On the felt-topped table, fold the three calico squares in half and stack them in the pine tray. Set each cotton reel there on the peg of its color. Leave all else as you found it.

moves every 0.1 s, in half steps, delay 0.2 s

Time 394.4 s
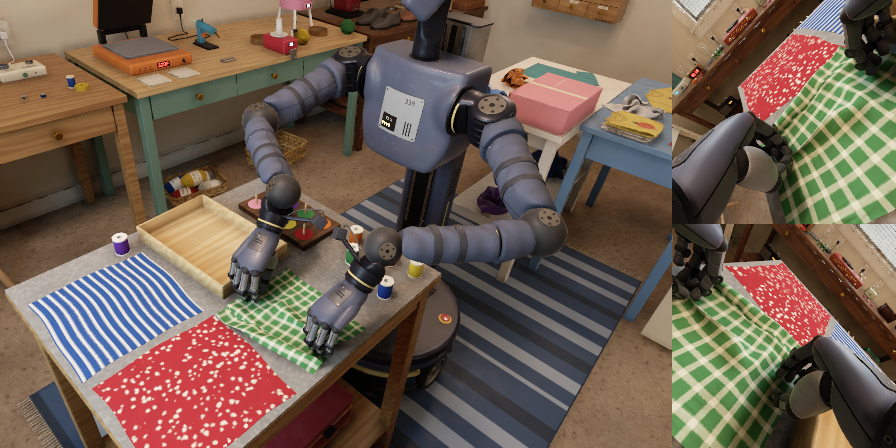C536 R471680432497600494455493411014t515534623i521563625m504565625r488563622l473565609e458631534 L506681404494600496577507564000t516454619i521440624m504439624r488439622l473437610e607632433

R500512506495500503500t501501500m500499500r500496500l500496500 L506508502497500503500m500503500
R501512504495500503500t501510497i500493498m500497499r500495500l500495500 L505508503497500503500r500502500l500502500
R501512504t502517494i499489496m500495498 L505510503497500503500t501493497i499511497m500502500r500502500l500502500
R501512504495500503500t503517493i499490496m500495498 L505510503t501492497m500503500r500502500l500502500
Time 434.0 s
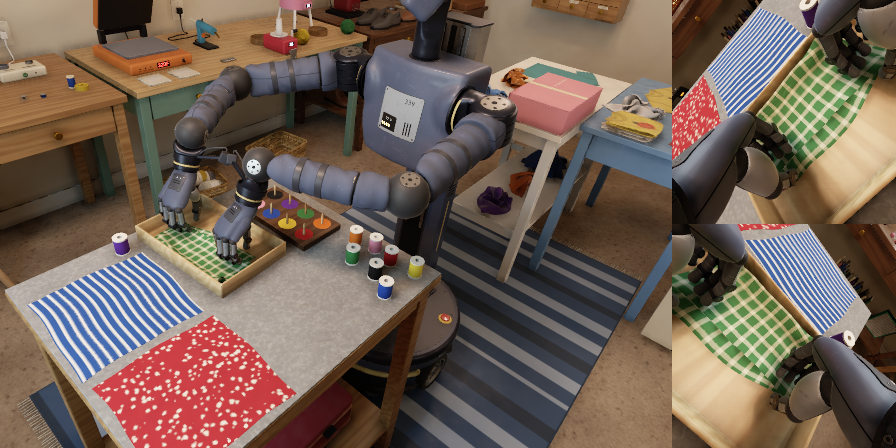C536 R421677486510597522459524412021t515528624i521565625m504565625r487565622l473567610e435623576 L455677462519597516574476562022t515472624i521435625m504435625r488435621l472432609e543628452

R504504507 L503502503e503488495
R506504510 L505502503
R508502510 L507502506
R509502511 L506502510
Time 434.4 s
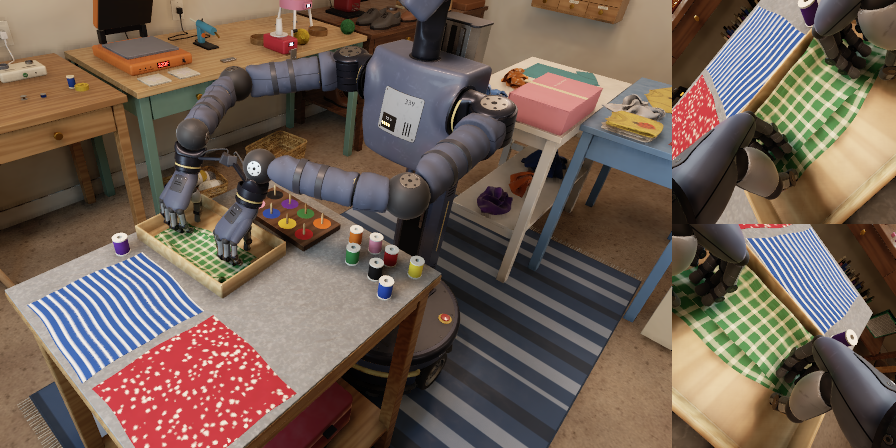C536 R422678486510597522459524412021t515528624i521564625m504565625r487565622l473567610e435623577 L455678463519597516574476562022t515472624i521435625m504435625r488435621l472432609e544628452

R511504511 L506502508
R511502513 L506502508
R511502513i500501501 L506502508
R509504513 L506502508
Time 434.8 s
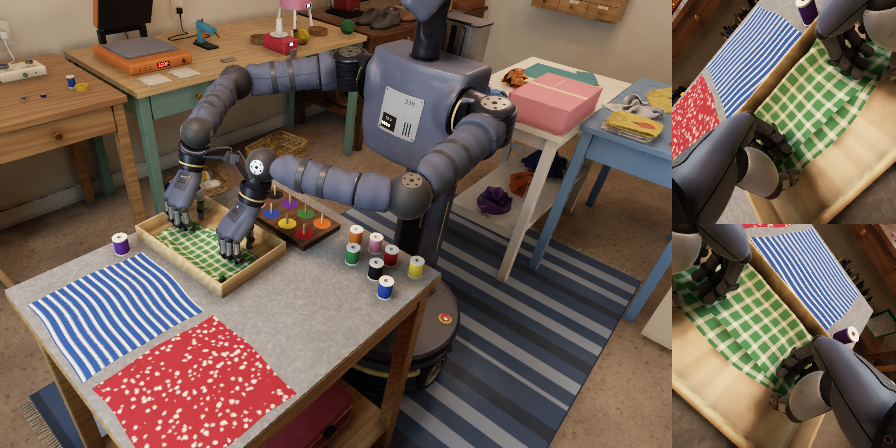C536 R424678489510597522459524412021t515528624i521564625m504565625r487565622l473567610e435623580 L456678464519597515574476562022t515472624i521435625m504435625r488435621l472432609e544627451

R509504511 L507502506
R508504510 L505502505
R504504507 L503502503
R503504505i500501500 L501502502
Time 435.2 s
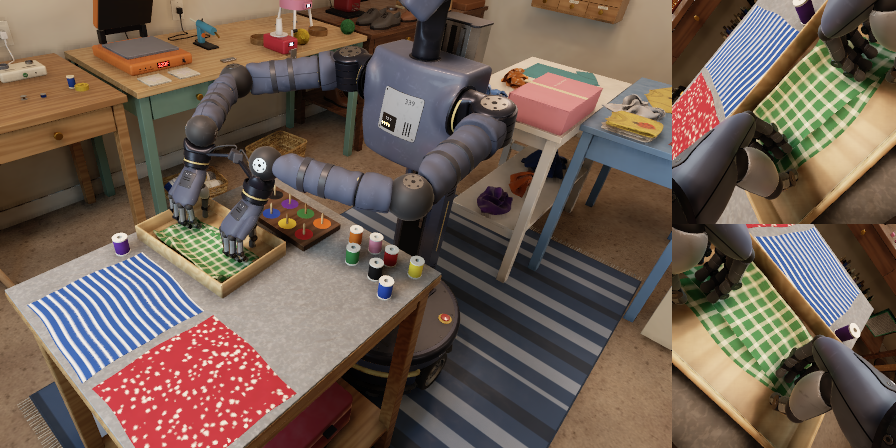C536 R426678491510597522459524412021t515528624i521565626m504565625r487565622l473567610e434623583 L458678466519597515574476562022t515472624i521435625m504435625r488435621l472432609e545628451

hold
R502504501
Ri501500499
hold
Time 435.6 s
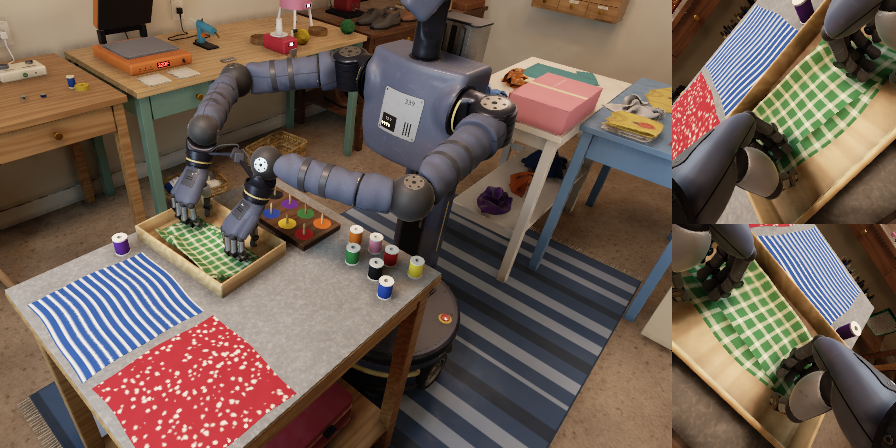C536 R427678492510597522459524412021t515528624i521565625m504565625r487565622l473567610e434623584 L458678466519597516574476563022t515472624i521435625m504435625r488435621l472432609e545628450

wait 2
R500498500 L502496501499500502500
R500492500498500501500i499501501 L502492501
R500484500 L500486500497500503500
R500480500495500503500i499500500 L499482502497500503500
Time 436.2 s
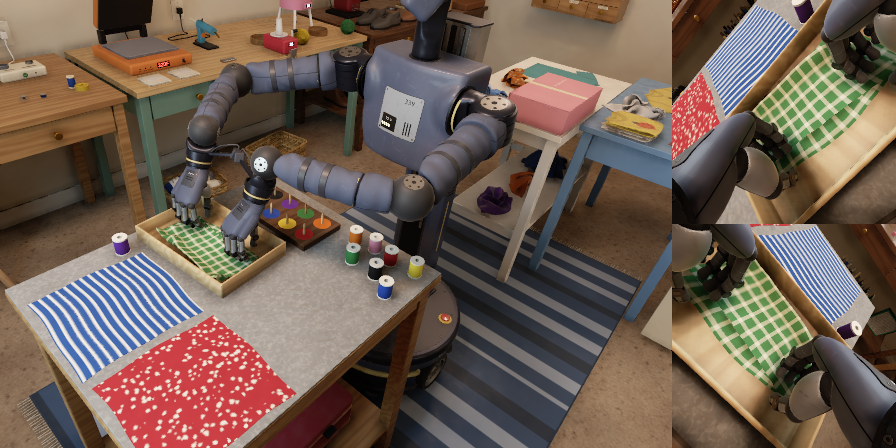C536 R427678492510597522459524412021t515528624i522565625m504565625r487565622l473567610e434623584 L458677467518597515574476562022t515472624i521435625m504435625r488435621l472432609e546628450

R499478502495500503500i500499500 L502478501497500503500
R501476502495500503500t500496500i500504500m500505500r500505500l500505500e497480512 L502476501497500503500t500504500i500495500m500495500r500495500l500495500
R502476501495500503500t500488500i500513500m500513500r500511500l500512500 L502476501497500505500t500513500i500487500m500487500r500488500l501487500
R502476499493500502500t500480500i500520500m500517500r500518500l499520500 L502476501497500505500t500520500i500480500m500480500r500482500l500483500
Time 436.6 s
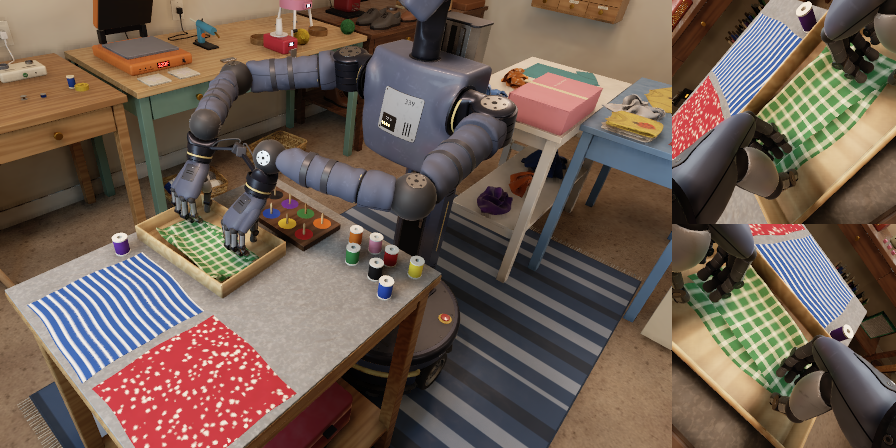C536 R427674492508598519459521411021t515528624i521565625m504565625r487565622l473567610e434622585 L458673467516598514575479563022t515472624i521435625m504435625r488435621l472432609e546626449

R506474491493502502500t500475500i500524500m500522500r500523500l500521498 L506476491495500505500m500485500r500484500l501487500
R511474482493502502500t500480500i500518500m500519500r500520500l500515497 L511474482494502507500i500492500
R522474466493504502500m500513500l500509497 L522474466494504507500l500497500
R529476456493506504500 L529476454496506507500
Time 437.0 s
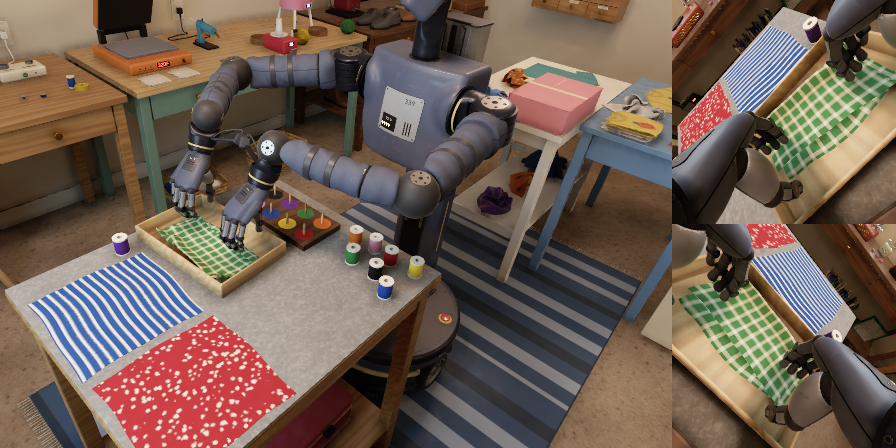C536 R427668492506599514458516411060t515509625i521586626m504583625r487584622l472588610e434620587 L459668466512599510576484563058t515489624i521417625m504417625r488418622l472415610e548624448

R533482449495504505500i500501500 L533482449497506505500e546482469
R533488447495504503500 L533490447497504503500
R530496450496502501500 L531496448497502503500
R527500453498500501500 L528500450
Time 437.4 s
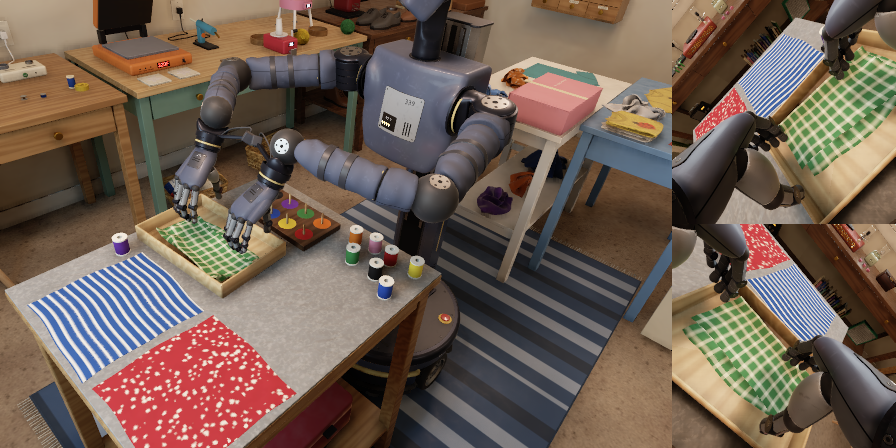C536 R433662481504600509455510411083t515497624i521595626m504596625r487596622l472597606e434618578 L465662455507600506579491561063t515492624i521415625m504415625r488414621l472412610e558621440

R529502454498500501500 L529502448498500501500
R530502452498500501500e511490453 L529502446498500501500
R530504450498500501500 L530502444e540492484
R530502450498500501500 L530502444499500502500
